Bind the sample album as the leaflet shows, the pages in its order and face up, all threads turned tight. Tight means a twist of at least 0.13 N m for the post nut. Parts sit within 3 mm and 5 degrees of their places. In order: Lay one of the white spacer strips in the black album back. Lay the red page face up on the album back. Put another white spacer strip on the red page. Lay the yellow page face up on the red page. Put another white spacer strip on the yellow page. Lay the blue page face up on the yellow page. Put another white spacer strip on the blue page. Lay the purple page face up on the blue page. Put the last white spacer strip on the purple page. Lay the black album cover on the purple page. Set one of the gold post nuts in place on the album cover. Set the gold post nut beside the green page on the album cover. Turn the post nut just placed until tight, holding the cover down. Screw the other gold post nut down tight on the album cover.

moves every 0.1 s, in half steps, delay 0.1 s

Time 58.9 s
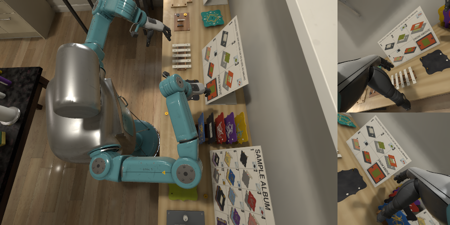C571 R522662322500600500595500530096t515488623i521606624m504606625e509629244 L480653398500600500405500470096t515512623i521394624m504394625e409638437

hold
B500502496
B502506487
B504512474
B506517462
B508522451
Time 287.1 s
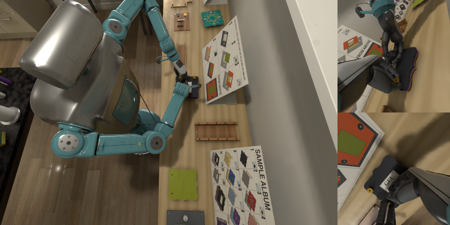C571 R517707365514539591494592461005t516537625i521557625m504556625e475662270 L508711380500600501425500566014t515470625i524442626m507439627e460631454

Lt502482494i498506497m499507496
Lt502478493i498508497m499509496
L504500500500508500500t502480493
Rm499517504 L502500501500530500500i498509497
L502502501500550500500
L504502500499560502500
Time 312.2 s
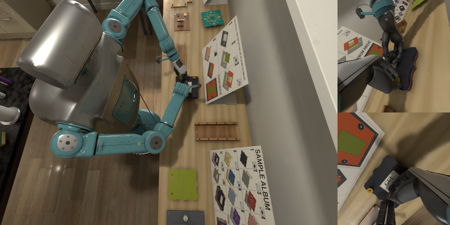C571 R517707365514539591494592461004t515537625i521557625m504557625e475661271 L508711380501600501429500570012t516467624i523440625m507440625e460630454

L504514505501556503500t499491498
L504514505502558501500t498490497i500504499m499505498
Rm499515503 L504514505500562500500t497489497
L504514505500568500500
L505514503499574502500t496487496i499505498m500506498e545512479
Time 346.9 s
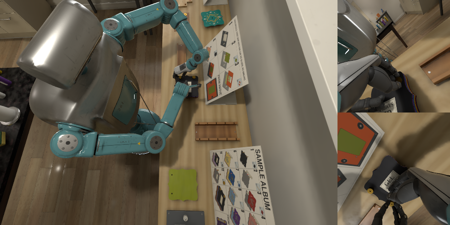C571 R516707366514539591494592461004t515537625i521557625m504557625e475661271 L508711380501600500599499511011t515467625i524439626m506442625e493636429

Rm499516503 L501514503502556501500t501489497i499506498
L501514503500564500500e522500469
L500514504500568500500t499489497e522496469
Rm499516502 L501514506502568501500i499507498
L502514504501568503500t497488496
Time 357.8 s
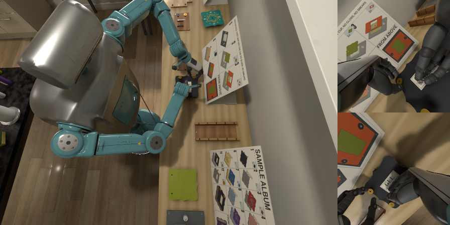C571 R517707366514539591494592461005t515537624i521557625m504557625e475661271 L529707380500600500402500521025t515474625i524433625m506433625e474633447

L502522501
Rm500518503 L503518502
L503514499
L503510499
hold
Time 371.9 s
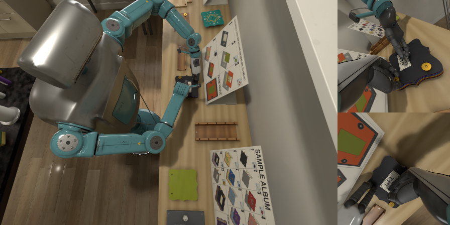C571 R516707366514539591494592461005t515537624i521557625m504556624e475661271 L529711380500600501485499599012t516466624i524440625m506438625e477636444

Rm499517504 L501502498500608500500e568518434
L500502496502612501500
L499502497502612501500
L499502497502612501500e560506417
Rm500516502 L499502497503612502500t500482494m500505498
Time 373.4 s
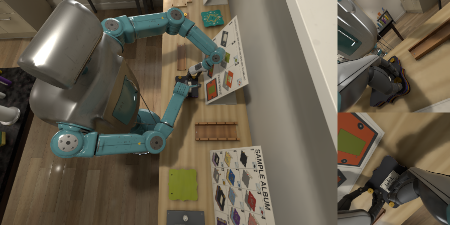C571 R516707366514539591494592461005t515537624i521557625m504556625e475661271 L529712379500600500597500524020t516471624i524437625m506436625e500641417

Rm499517504 L501502503499390502500
L502502501499390502500e438486579
Rm499517504 L502502501498388499500
L502502501498392499500
L501500503498398499500
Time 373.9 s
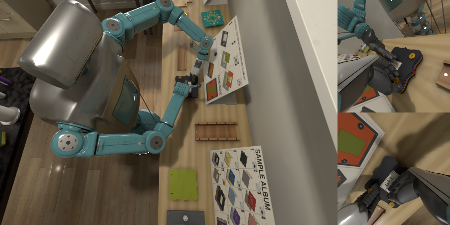C571 R517707366514539591494592461005t515537624i521557625m504557626e475661271 L530712380500600501531499595019t516471624i524437625m506437625e485639437

Rm500516502 L501502503500406500500i500499500m500499500
L500502500500418500500
Rm500515502 L501500498498430499500
L501500498498436499500
L500502500497436501500
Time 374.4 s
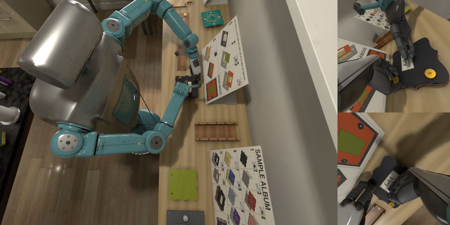C571 R516707366514539591494592461005t515537624i521557625m504557625e475661271 L530712380500600501453499588020t516471624i524436625m506436625e473634447

L500502500497434501500e484514506
L503502499500432500500e486530503
L504502500500430500500t499497500i500503500m500499500
Rm499516502 L504502500499430497500t499496500i500504500
L504500500499438497500i500504500e509530487
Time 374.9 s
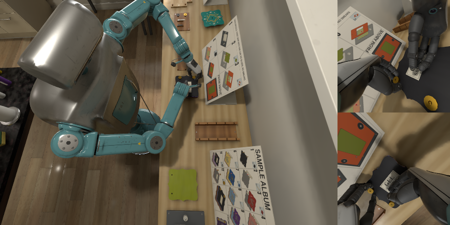C571 R516707366514539591494592461005t515537624i521557625m504557625e475661271 L529712380499600500411499546020t516470624i524436625m506435625e470639448

L504500500500462500500t500496500i499499500
L503502502t501497499i499502499m500501500
Lt501491497i499505498m500504499
Rm499517504
Lt500494498i499504499m500502499
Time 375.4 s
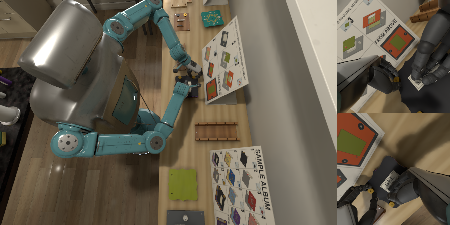C571 R517707366514539591494592461005t515537624i521557625m504556624e475661271 L529711380500600500402500518015t515467624i524438625m506436625e471643446

Rm500518504 L504502500500518500500t500493498i499505499m500502499
L503502499500544500500t501491498
L502502501500560500500t501489497i499506499m500503500
Rm500516502 L502502501499568502500t501487496i499506498m500504499e499466509
L502502501499570502500t501486495i499508497m500505498e511462502
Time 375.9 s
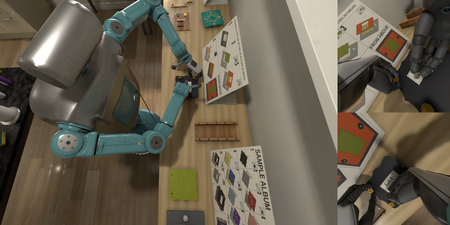C571 R516707366514539591494592461005t515537624i521557625m504558626e475661271 L529712380500600501410500543013t515466624i524439625m506437624e470640448

Rm499516502 L503502502500568500500t501485495i499509497m500506498
L504502500500564500500t502484495m499507498
L504502500500562500500
L503502499500562500500
L503502499500572500500
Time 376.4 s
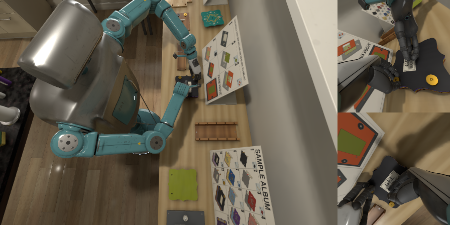C571 R517707366514539591494592461005t515537624i521557625m504557625e475661271 L529712380500600501450500586012t515466624i524440625m506438624e473634447

L503502499499584502500e542514468
L501502498499594502500
L501502498502604501500
L501502498502610501500
L500502496501612503500e568516423
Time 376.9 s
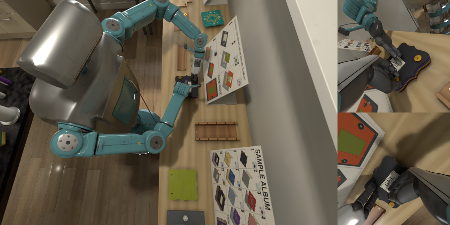C571 R517707366514539591494592461005t515537624i521557625m504557625e475661271 L530712380501600500524500597012t516466624i524440625m506438625e484638439

L499502497501612503500
Rm500517504 L499502497502612501500t500483494m500505498
L499502497503612502500e547500423
Rm500517503 L497502498503612502500
L497502498503604502500t500490497i499504499m500503499
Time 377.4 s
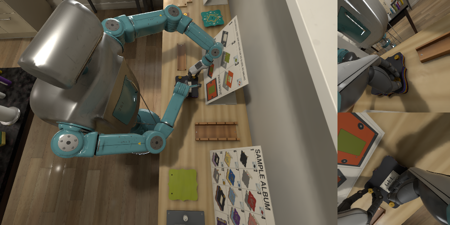C571 R517707366514540591494592461005t515537624i521557625m504558626e475661271 L530712380501600499595499532012t516466624i524440625m506439624e499641419

R500526496 L497502498503588502500t500499500i500501500m500501500
L498502499502550501500t500501500i500499500m500499500e512492477
L498502499502494501500t500501500i500498500m500498500
L497502501502444501500t499501500i500497500m500497500
L499504502502412501500t499500499
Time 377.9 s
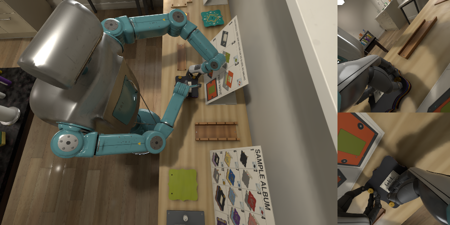C571 R516707366514539591494592461005t515537624i521557625m504557625e475661271 L530711379501600499598499478016t517469625i524439625m506438624e503639411

L501504503500396500500m499500500
L501502503500390500500m500501500e461500568
L501502503499390502500
L502502501499390502500
Rm499516503 L502502501499390502500t501498500
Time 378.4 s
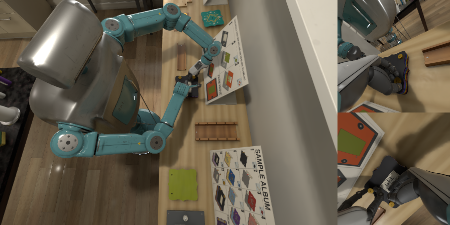C571 R516707366514539591494592461005t515537624i521557625m504557625e475661271 L530711380501600501577499564019t515471624i524437625m505437625e494641426

L501502503498390499500e434480577
L501502503498392499500
Rm500516502 L500502500498400499500
L500502500500408500500
Rm500515502 L500502500498420499500t500502500
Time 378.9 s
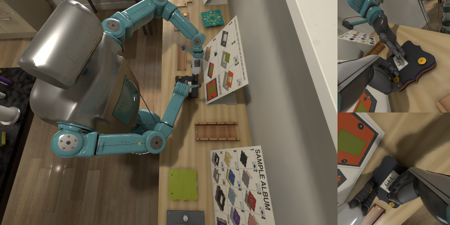C571 R517707366514539591494592461005t515537624i521557625m504557626e475661271 L530712380500600501491499600017t516469624i524437625m506437625e478637443

L500502500498430499500
L500502500497436501500
L501502498497436501500
L501502498500434500500e484518506
Rm499517503 L503500499500432500500e485534502
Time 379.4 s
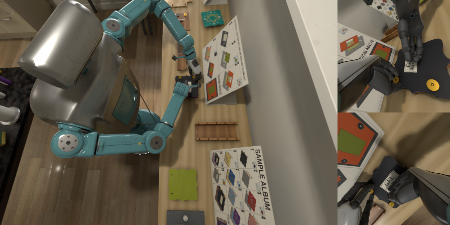C571 R516707366514539591494592461005t515537624i521557625m504556625e475661271 L529712380500600500432499573019t516471624i524437625m506436625e472634448

L503502502500430500500t499496500i499504500m501499500
L503502502498432499500i499505500
L506500502499442497500t499496500i499503500
L503500502501468498500t500496500i500499499
L503502502500490500500t501498499i500503499m500501500
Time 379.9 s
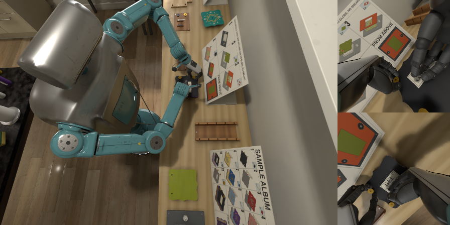C571 R517707366514539591494592461005t515537624i521557625m504557625e475661271 L529711380500600500403500523016t515468624i524439626m507435625e471642447

Lt501491497i499507498m500504499
Lt501485495i498510498m499507498
Lt501483494i498510497m499507497
Li498510497
L502502501502510501500t501485495m500505498
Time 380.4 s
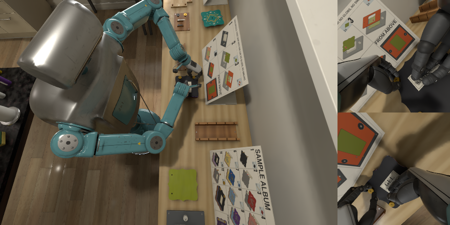C571 R517707366514539591494592461005t515537624i521557625m504557625e475661271 L529711380500600500402500519012t515466624i524440626m506438624e471642446

L502502501502534501500t500489497i499508498m500503499
Rm500517504 L502502501500556500500
L502504501499566502500t501487496i499508497m500504498e492472512
L502504501499570502500t502485495i498509497m500505498e503466507
L502502501499568502500t502484494m500507497
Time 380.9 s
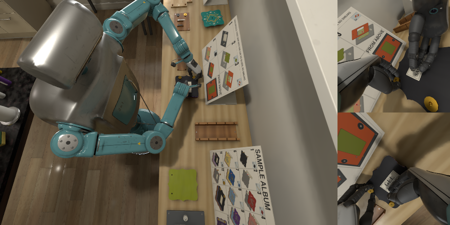C571 R516707366514539591494592461006t515537624i521557625m504558626e475661271 L529712380500600500417500556012t514466624i524441625m506438624e470638448

L503502502500566500500i498509497e515482495
Rm500515502 L503502502500564500500
L504502500500564500500
Rm500515501 L503502499500570500500
L503502499500582500500
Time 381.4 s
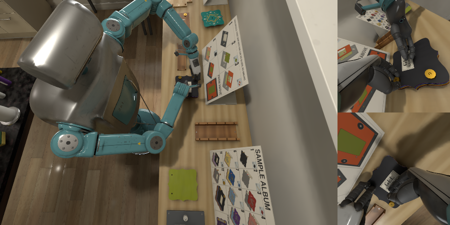C571 R516707366514539591494592461005t515537624i521557625m504558626e475661271 L529712380500600500463500593012t515466623i524441626m506438624e474635447

Rm499515502 L503502499500594500500
L501502498499602502500e560520446
L501502498501608503500
L501502498502612501500
Rm500517503 L499502497502612501500
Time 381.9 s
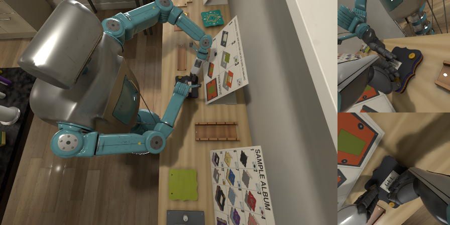C571 R517707366514539591494592461005t515537624i521557625m504556625e475661271 L530712380501600500548500587012t515466624i524441626m506438624e486640436

L499502497502612501500e559504419
L499502497502612501500t502483495m500505499
L499502497502612501500
Rm499517504 L499502497503608502500t501488497i499505498m500503499e528494442
L498502499504592500500t500497499i500501500m500501499
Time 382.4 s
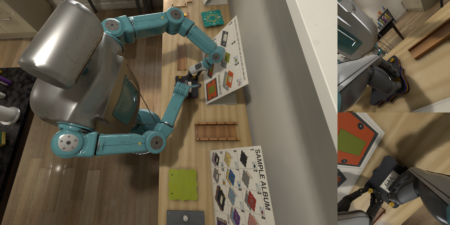C571 R517707366514539591494592461005t515537624i521557625m504556625e475661271 L530712380501600499600499506012t515467624i524442625m506439624e500641417

L498502499502560501500t500500499i500499500m500499499
L498502499502504501500t499501500i500499500m500498500
Rm500516502 L500502500502452501500t499501500i500498500m500497500
L500502500502416501500m500498500
L501504503500398500500t499500499m500501500e474504552
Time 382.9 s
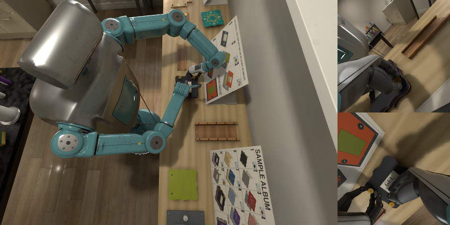C571 R517707366514539591494592461005t515537624i521557625m504557626e475661271 L530711379500600500600500496017t515470624i525439626m506437624e502641413

Rm500516503 L501502503500392500500
Rm500516503 L501502503500390500500t500499499
L502502501499390502500e445494579
L502502501497390501500
L502502501498390499500
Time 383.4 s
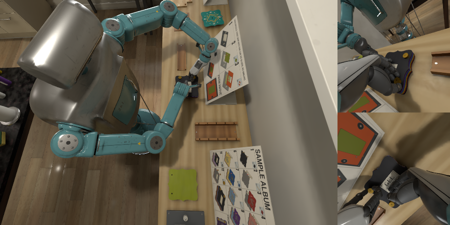C571 R516707366514539591494592461005t515537624i521557625m504557626e475661271 L530712380500600501558499581017t514471623i525439626m506438624e492641429

L501502503500392500500
L499502502500398500500e441474555
Rm499515502 L501502503498404499500
L502502501498416499500
L500502500498430499500
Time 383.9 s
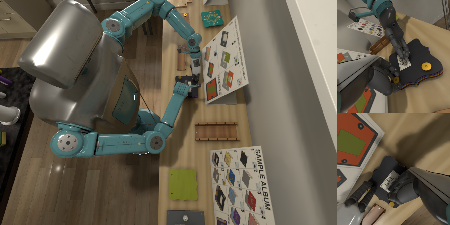C571 R516707366514539591494592461005t515537624i521557625m504557625e475661271 L530712380500600501469499595017t514470623i525438626m506437624e476636445

L500502500498438499500
L500502500498438499500i499501499
L500502500499434502500e481520507
L501502498500432500500m499502499
Rm500516503 L502502501500430500500t501499501i500499500m500499500e492534497
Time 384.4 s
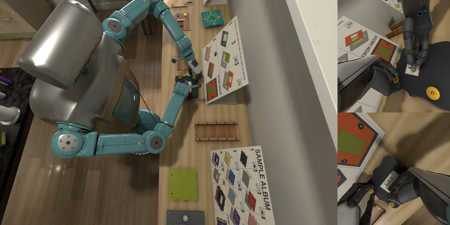C571 R517707366514539591494592461005t515537624i521557625m504556625e475661271 L529712380499600501421499562017t515470623i524439625m506437625e471636448

L504500500498430499500t501498501
Rm500517503 L503502502498438499500t500497501m501498501
L504500500499462497500t500496500m500499501
Lt500495500
Lt500497499i499501500m500501500
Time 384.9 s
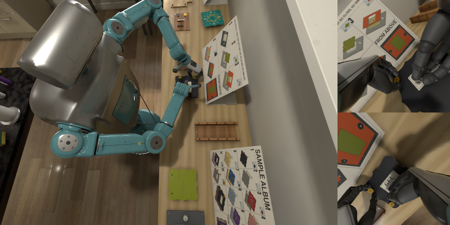C571 R516707366514539591494592461005t515537624i521557625m504557625e475661271 L529711380501600500402501518017t515468625i524437625m506435625e471643447

Lt501493498i499503499m500503499
Lt501492497i499504499m500504498
L503500499t501491498m500504499
Rm499517503 L503496499
L503486502t500496499i500502500m500501500
L503478502t500501500i500499500m500499500
L502476501501500503500t500507500i500496500m500496500
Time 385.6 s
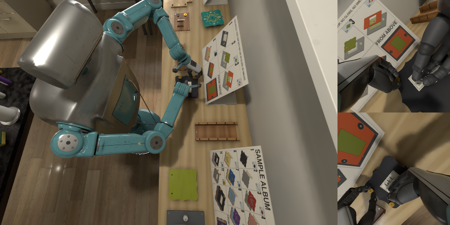C571 R517707366514539591494592461005t515537624i521557625m504557625e475661271 L529710380501600500402501518008t516463624i523440625m506438625e471642447

L502474501t500510501i500493500m500494500
L503478499m500496500
Rm499517504 L502486501t500505501
L502492501
hold
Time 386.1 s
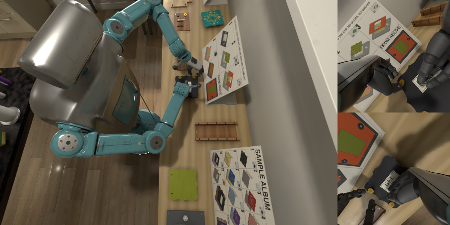C571 R517707366514539591494592461005t515537624i521557625m504557625e475661271 L529704380500600500402500518024t515472624i523433625m507433625e471640447

Rm500516502 Lm500500501
Rm500515502
hold
Rm500515502
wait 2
L504508500
L504514500
L503522502
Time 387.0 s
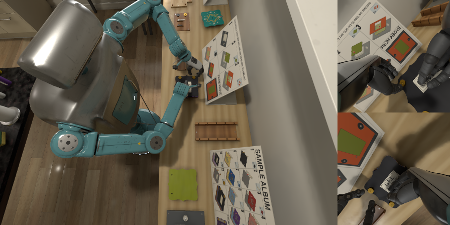C571 R516707366514539591494592461005t515537624i521557625m504557625e475661271 L529704380500600500402500518026t515474625i523433625m507433626e471640447

L503526502
L502526501
L502524501
L503520502
L503516499
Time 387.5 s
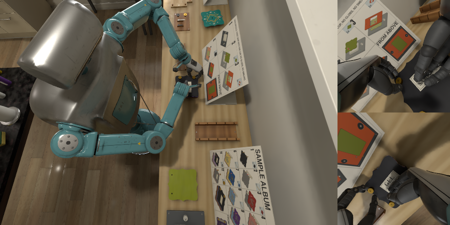C571 R516707366514539591494592461005t515537624i521557625m504557625e475661271 L529710380500600500402500518026t515474625i523433625m507433626e471642447

L503510499
L502506501
Rm499516503 L503504502
hold
hold
hold
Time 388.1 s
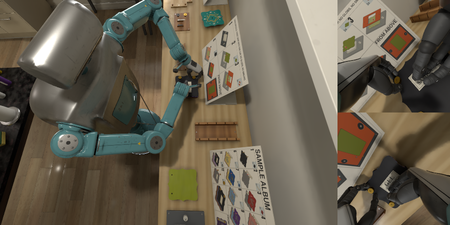C571 R517707366514539591494592461005t515537624i521557625m504557626e475661271 L530711380500600500402500518026t515474625i523433625m507433626e471643446

hold
L502504501
hold
Rm500515502 L502506501
hold
L503504499
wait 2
Rm499516503 Lt500499499
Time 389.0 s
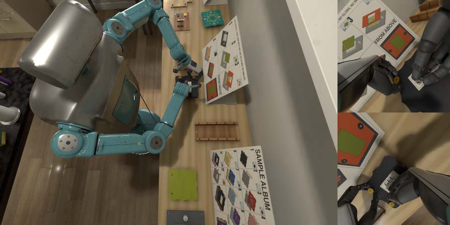C571 R517707366514539591494592461005t515537624i521557625m504556625e475661271 L529712380500600500402500518025t515473624i523433625m507433626e471643446

L502502501
Rm499517503
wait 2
Lt500497501i500503501m500506500
Rm500517504
Lt500496500i500504500m500506499
Lt500495500i500506500m500506500
Lt500494500i500506500m500501500
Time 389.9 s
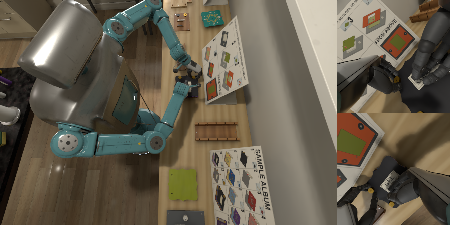C571 R516707366514539591494592461006t515537624i521557625m504558626e475661271 L529712380500600500402500518017t515470625i523436626m507438626e471643446

L503500499t500498500i500503500
Rm500515502 L502502501500500500500t500494498i500502499m500504498
Lt501488495i499505497m499508496
Lt501487495
Lt501487496i499507498m499509497
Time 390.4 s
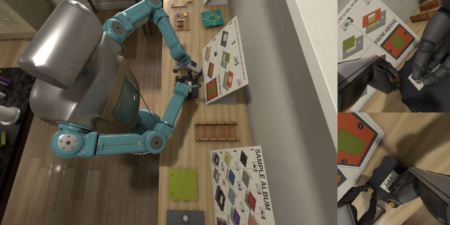C571 R516707366514539591494592461005t515537624i521557625m504557626e475661271 L529712380500600500402500518013t516467624i524439625m506439625e471643446

hold
Rm499515502 Lm500507498
L503500499
hold
hold
hold
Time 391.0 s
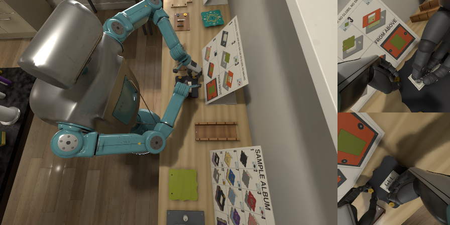C571 R517707366514539591494592461005t515537624i521557625m504556625e475661271 L530712380500600500402500518012t516467624i524439625m506441625e471643446

hold
Rm500517503
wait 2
L504500498500528500500
L503500499500554500500
Rm499517504 L501502498499566502500t500486496i498507498e495466511
L501502498499568502500t500484495i498508497m500507497
L500500500500568500500t501482494i498509497m500509496e512466500
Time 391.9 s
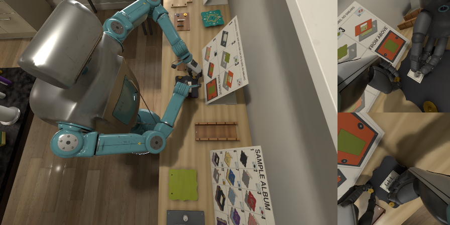C571 R517707366514539591494592461005t515537624i521557625m504557625e475661271 L530712380500600500412500548012t515467624i524440625m506441626e470639448

L500502500500568500500
L502502501500564500500t503482494
L502500501500564500500
Rm500515502 L502500501502568501500
L503502499502578501500
